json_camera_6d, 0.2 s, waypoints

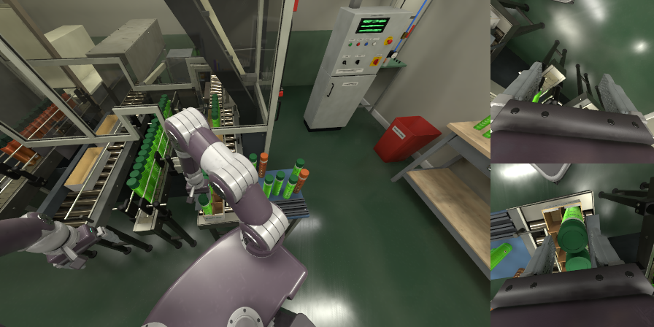R -213 169 815, 0 66 75, -100 7 -6, 59. L -483 287 539, 0 62 79, -71 56 -44, 94. Base. Head -45 52. Camera 1043, 0 -61 -79
{"right": {"position": [-0.213, 0.169, 0.815], "rotation": [0.093, 0.748, -0.658, -0.996, 0.070, -0.061], "gripper": 0.059}, "left": {"position": [-0.483, 0.287, 0.539], "rotation": [0.706, 0.557, -0.436, -0.708, 0.557, -0.435], "gripper": 0.094}, "base": [0.000, 0.000, 0.000], "head": [-0.785, 0.907]}

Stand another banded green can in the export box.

{"right": {"position": [-0.202, 0.147, 0.794], "rotation": [0.084, 0.754, -0.652, -0.996, 0.064, -0.054], "gripper": 0.066}, "left": {"position": [-0.483, 0.287, 0.539], "rotation": [0.706, 0.558, -0.435, -0.708, 0.557, -0.435], "gripper": 0.094}, "base": [0.000, 0.000, 0.000], "head": [-0.784, 0.907]}
